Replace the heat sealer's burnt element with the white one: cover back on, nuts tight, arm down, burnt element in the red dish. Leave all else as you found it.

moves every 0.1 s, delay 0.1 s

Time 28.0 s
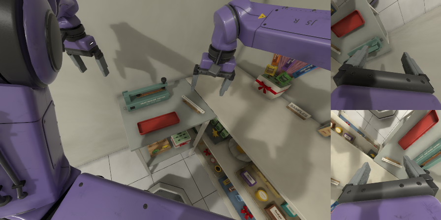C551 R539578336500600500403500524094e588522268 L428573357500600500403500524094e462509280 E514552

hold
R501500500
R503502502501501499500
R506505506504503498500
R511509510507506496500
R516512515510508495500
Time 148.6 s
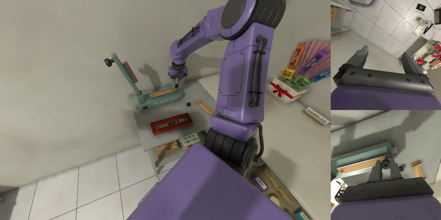C551 R516622392500600500596500528025e543519329 L357572233500600500430500429094e440509224 E455552

hold
R500501500
R500502500
R500505500
R500507500
R500508500
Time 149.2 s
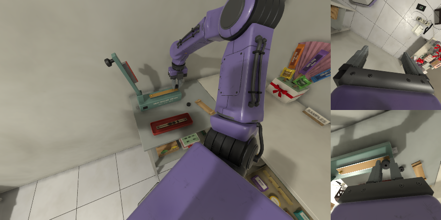C551 R516623392500600500596500528025e543519329 L357572233500600500430500429094e440509224 E455552

R500508500
hold
hold
hold
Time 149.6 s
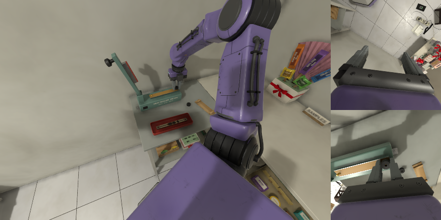C551 R516625393500600500596500528025e543520330 L357572233500600500430500429094e440509224 E455552

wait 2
R500501500500524500500e484496497
R500501499500549500500
R500501499500569500500
R500501499500577500500
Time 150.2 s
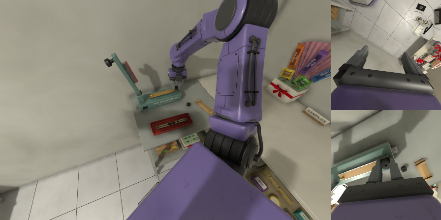C551 R516625393500600500600500509025e539520330 L357572233500600500430500429094e440509224 E455552

R500501499500580500500e460500492
R500501499500581500500
R500501500500582500500
R500501500500582500500
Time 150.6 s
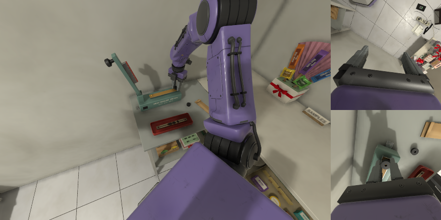C551 R516625392500600500573500432025e528519327 L357572233500600500430500429094e440509224 E455552

R500501500500582500500e463508494
R500501500500582500500
R500501500500581500500
R500501500500581500500
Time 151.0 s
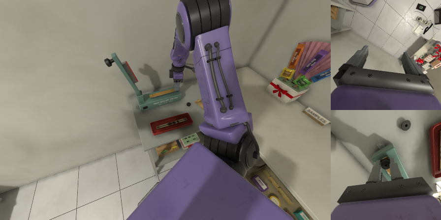C551 R516625392500600500493500400025e517520325 L357572233500600500430500429094e440509224 E455552

R500501500500581500500e471512495
R500501500500582500500
R500501500500582500500
R500501500500582500500e477514496
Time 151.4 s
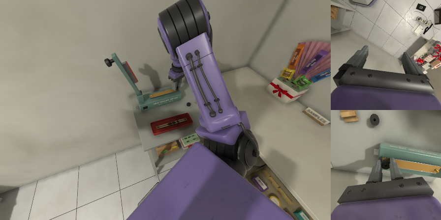C551 R516625392500600500419500441025e508524323 L357572233500600500430500429094e440509224 E455552

R500501500500581500500
R500501500500581500500
R500501500500581500500e482513497
R500501500500582500500
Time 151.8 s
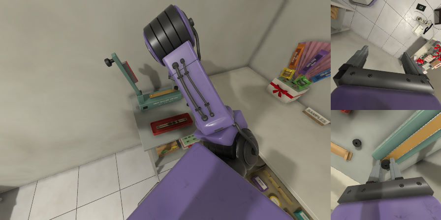C551 R516625392500600500403500525025e502527322 L357572233500600500430500429094e440509224 E455552

R500501500500582500500
R500501500500582500500e487511498
R500501500500581500500
R500501500500581500500e488511498
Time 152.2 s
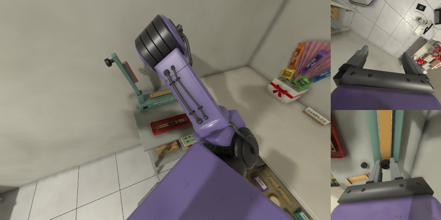C551 R516625392500600500458500591025e497531321 L357572233500600500430500429094e440509224 E455552

R500501500500581500500
R500501500500578500500e490510498
R500501500500557500500
R500501500500533500500
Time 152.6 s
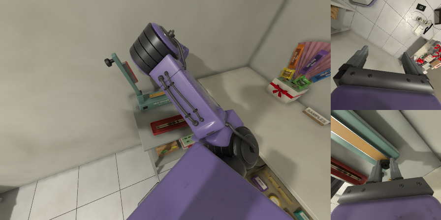C551 R516625392500600500543500590025e494534320 L357572233500600500430500429094e440509224 E455552

hold
R500501500500505500500
hold
hold
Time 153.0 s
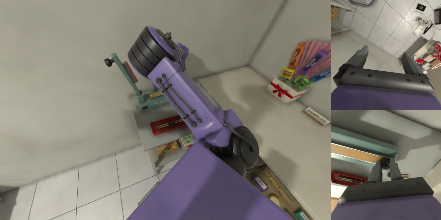C551 R516625393500600500567500574025e493535320 L357572233500600500430500429094e440509224 E455552

hold
R500501500500475500510
R500501500500450500506e505495501
R500500500500430500500
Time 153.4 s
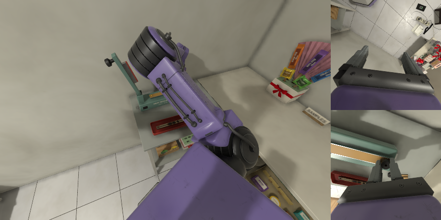C551 R516625393500600500564500577029e493535320 L357572233500600500430500429094e440509224 E455552

R500499500500422500500e508492501
R501499500500420500500
R501500500500419500500e510491502
R500500500500419500500
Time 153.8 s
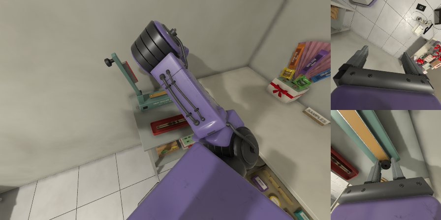C551 R516626392500600500492500600031e495532321 L357572233500600500430500429094e440509224 E455552

R500500500500418500500e512490503
R500499500500418500500
R500500499500418500500e515489503
R500500499500419500500
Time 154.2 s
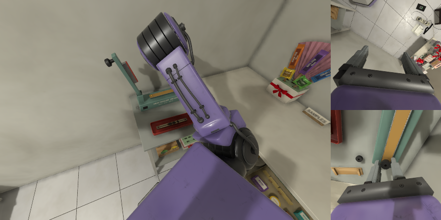C551 R516626393500600500418500557031e499529321 L357572233500600500430500429094e440509224 E455552

R500500500500419500500e517490504
R500499500499419500500
R500499500500418500500
R500499500500418500500e523489505
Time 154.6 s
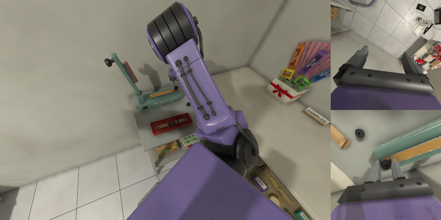C551 R516626392500600500404500473031e505526323 L357572233500600500430500429094e440509224 E455552

R500500500500418500500
R500500500500419500500
R500500500500419500500
R500500500500419500500e529492506
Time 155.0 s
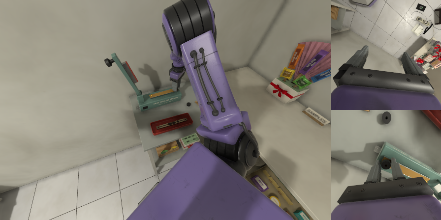C551 R517626392500600500460500408031e513522324 L357572233500600500430500429094e440509224 E455552

R500500500500418500500
R499499500500418500500
R499499500500418500500e534495506
R500499500500419500500
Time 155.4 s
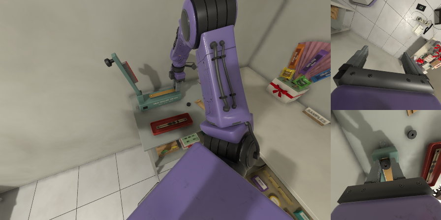C551 R517626392500600500545500411031e522519326 L357572233500600500430500429094e440509224 E455552

R500500500500419500500
R500500500500419501500e538502508
R500500500500423501500
R500499501500443501500
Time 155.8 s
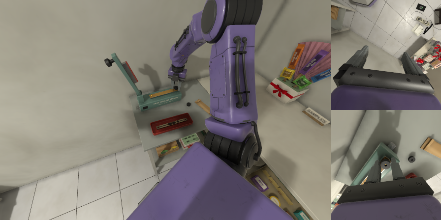C551 R516626392500600500598500478031e534519329 L357572233500600500430500429094e440509224 E455552

hold
R500499501501486500500
R499500500
hold
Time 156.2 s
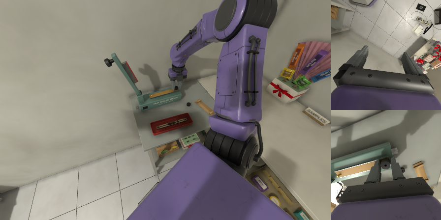C551 R516625393500600500596500527031e541520330 L357572233500600500430500429094e440509224 E455552

R500500499500500500500
R500500499500504500485
R500500500500525500500
R500500500500548500500
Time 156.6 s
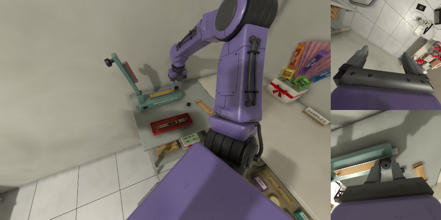C551 R516625392500600500596500528025e541520330 L357572233500600500430500429094e440509224 E455552

R500500500500567500500e465497493
R500500500500577500500
R500500500500580500500
R500500500500581500500
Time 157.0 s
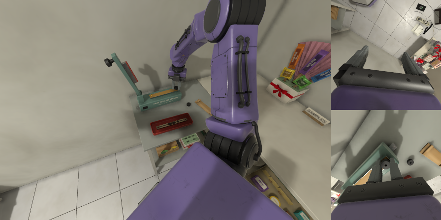C551 R516625392500600500595500469025e532519328 L357572233500600500430500429094e440509224 E455552

R500500500500581500500e463504493
R500500500500581500500
R500500500500581500500
R500500500500581500500e466509494
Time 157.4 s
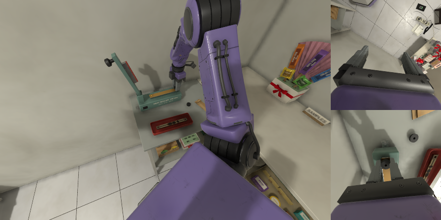C551 R516625392500600500537500407025e521520326 L357572233500600500430500429094e440509224 E455552

R500500500500581500500
R500500500500581499500
R500500500500581499500
R500500500500581500500e474513495
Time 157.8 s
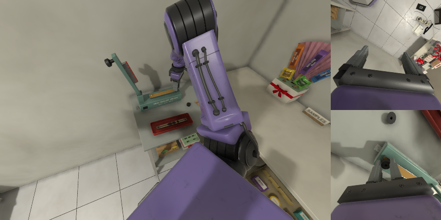C551 R516626392500600500452500413025e511522324 L357573233500600500430500429094e440509224 E455552

R500500500500582500500
R500500500500582500500
R500500500500582500500
R500500500500581500500e481513497
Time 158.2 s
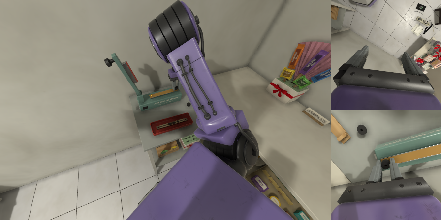C551 R516626392500600500402500482025e504526322 L357572233500600500430500429094e440509224 E455552

R500500500500581500500
R500500500500581500500
R500500500500582500500e486512498
R500500500500582500500
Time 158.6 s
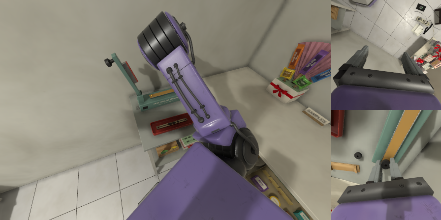C551 R516626392500600500423500564025e499530321 L357573233500600500430500429094e440509224 E455552

R500500500500582500500
R500500500500581500500e489511498
R500500500500581500500
R500500500500577500500
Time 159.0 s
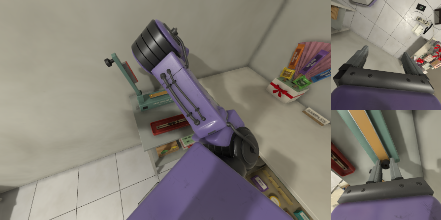C551 R516626392500600500501500600025e495533321 L357572233500600500430500429094e440509224 E455552

R500500500500557500500
R500500500500534500500
hold
hold
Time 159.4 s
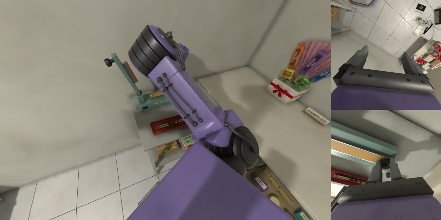C551 R516626392500600500564500577025e493534320 L357572233500600500430500429094e440509224 E455552

hold
hold
R500500500500476500510e500500500
R500500500500451500506
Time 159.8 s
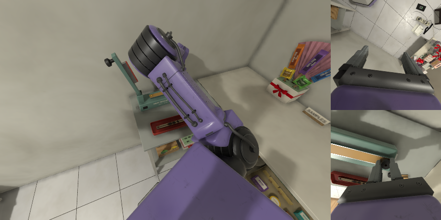C551 R516626392500600500567500574025e493534320 L357572233500600500430500429094e440509224 E455552

R500500500500431500500e505495501
R500500500500423500500
R500500499500420500500e508493502
R500500500500419500500
